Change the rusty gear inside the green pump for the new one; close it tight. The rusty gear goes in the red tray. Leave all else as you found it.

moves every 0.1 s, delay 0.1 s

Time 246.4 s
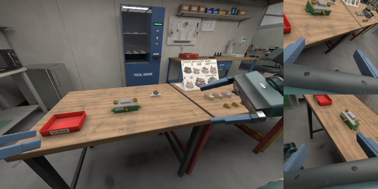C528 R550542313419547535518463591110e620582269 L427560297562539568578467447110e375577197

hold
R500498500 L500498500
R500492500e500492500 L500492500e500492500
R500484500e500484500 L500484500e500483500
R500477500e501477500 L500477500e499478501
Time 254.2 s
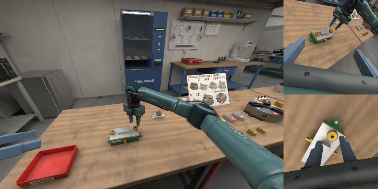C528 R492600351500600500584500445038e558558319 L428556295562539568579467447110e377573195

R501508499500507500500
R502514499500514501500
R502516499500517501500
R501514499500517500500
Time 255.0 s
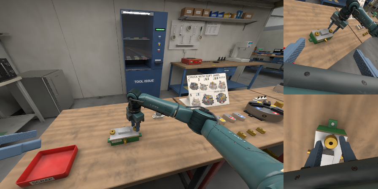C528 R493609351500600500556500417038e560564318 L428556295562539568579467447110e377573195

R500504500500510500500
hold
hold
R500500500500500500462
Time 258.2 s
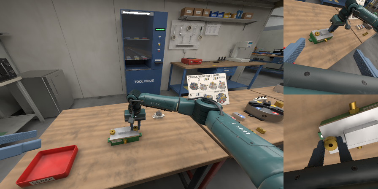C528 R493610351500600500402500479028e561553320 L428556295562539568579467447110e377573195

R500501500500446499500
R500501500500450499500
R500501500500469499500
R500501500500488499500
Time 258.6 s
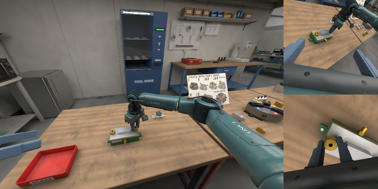C528 R493610351499600500442499419028e562552320 L428556295562539568579467447110e377573195

hold
hold
R500501500500504499510
R500501500500510499508
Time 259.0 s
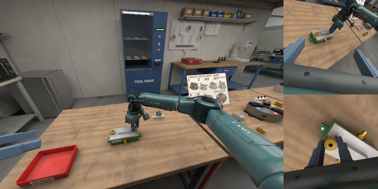C528 R493610351499600500445499416028e561552320 L428556295562539568579467447110e377573195

R500501500500527500500
R500500501501545500500
R500499501500554500500
R500499500500555500500
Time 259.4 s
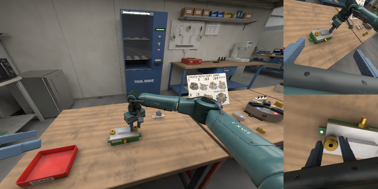C528 R493610351500600500413500451036e561552320 L428556295562539568579467447110e377573195

R500500500500555500500
R500500500500555500500
R500500500500555501500
R500500500500555501500
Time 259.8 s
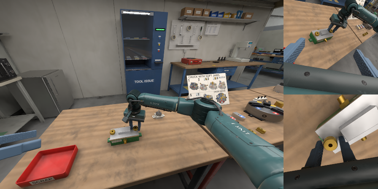C528 R493610351500600500405500531036e561553320 L428556295562539568579467447110e377573195

R500500500500555500500e499507499
R500500500500554500500
R500500500500554500500
R501500500500555500500
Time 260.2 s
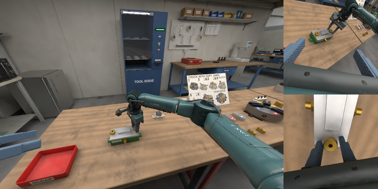C528 R493610351500600500457500590036e561556320 L428556295562539568579467447110e377573194

R500500500500555500500
R499500500500555501500
R499500500501555501500
R500500500500555500500
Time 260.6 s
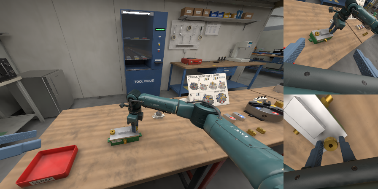C528 R493610351500600500537501593036e561557319 L428556295562539568579467447110e377573194

R500500500500555500500
R500500500500555500500
R500500500500554500500
R500500500500554501500
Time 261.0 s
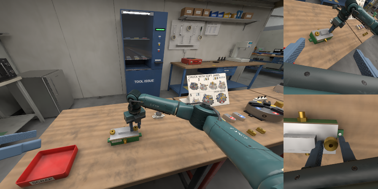C528 R493610351500600500593500536036e561559319 L428556295562539568579467447110e377573194

R500500500500555501500
R500500500500555500500
R500500500500555500500
R499500500500555500500
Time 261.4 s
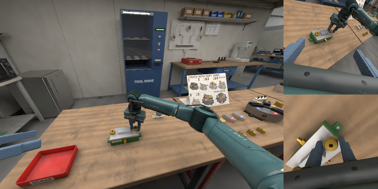C528 R493610351500600500590500457036e560561318 L428556295562539568579467447110e377573194

R500500500500555500500
R500500500500555501500
R500500500500555501500e498511497
R500500500500551500464
